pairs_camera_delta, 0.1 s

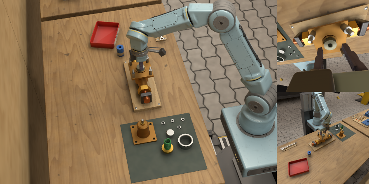R 12 -109 1831, 6 64 77, -18 -75 64, 46. Base. Camera 1480, -5 -64 -77

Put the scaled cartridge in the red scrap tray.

position x=+1 y=+8 z=+12 rotation rx=+0.0 ry=+0.0 rz=+0.0 | base forward=+0 left=+0 turn_left=+0.0
